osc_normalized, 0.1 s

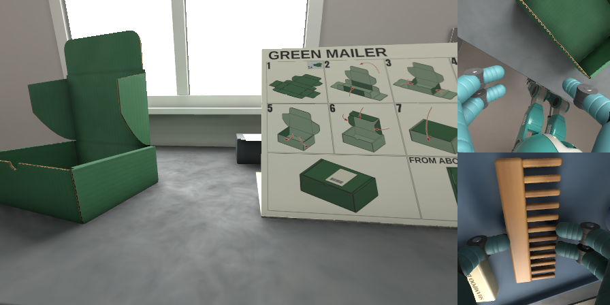R 470 -596 11, -1 0 -100, -89 45 1, 47, tips 0 -34 131, 12 30 132, -12 30 132. L 354 362 192, 8 0 -100, 50 -86 4, 64, tips 0 41 140, 12 -40 142, -12 -40 141. Base. Camera 190 8 153, 97 9 -23, 9 -100 0

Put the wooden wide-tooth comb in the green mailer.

[0.000, -0.002, 0.046, 0.000, 0.000, 0.000, 0.49, 0.000, 0.000, 0.000, 0.000, 0.000, 0.000, 0.000, 0.000, 0.000, 0.000, 0.000, 0.000, 0.000, 0.000, 0.000, -0.02, 0.000, 0.000, 0.000, 0.000, 0.000, 0.000, 0.000, 0.000, 0.000, 0.000, 0.000, 0.000]
